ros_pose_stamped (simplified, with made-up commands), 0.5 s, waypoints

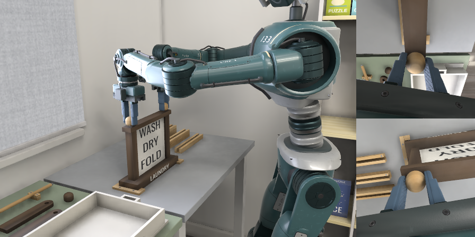R 472 -186 243, 0 0 -100, 28 96 0, 31. L 554 29 244, 0 0 -100, -82 58 0, 31. Base. Camera 257 1142 560, 12 -96 -26, -99 -12 -2
right_pose: {position: {x: 0.4720, y: -0.1859, z: 0.2431}, orientation: {x: -0.141, y: -0.990, z: 0.000, w: 0.000}}
right_gripper: {position: 0.0310}
left_pose: {position: {x: 0.5538, y: 0.0294, z: 0.2444}, orientation: {x: -0.460, y: 0.888, z: 0.000, w: 0.000}}
left_gripper: {position: 0.0306}
base: {forward: 0.0000, left: 0.0000, turn_left: 0.000}

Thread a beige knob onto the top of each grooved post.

right_pose: {position: {x: 0.4722, y: -0.1848, z: 0.2421}, orientation: {x: -0.571, y: -0.821, z: 0.002, w: 0.000}}
right_gripper: {position: 0.0275}
left_pose: {position: {x: 0.5538, y: 0.0298, z: 0.2433}, orientation: {x: -0.016, y: 1.000, z: 0.001, w: -0.002}}
left_gripper: {position: 0.0270}
base: {forward: 0.0000, left: 0.0001, turn_left: 0.000}
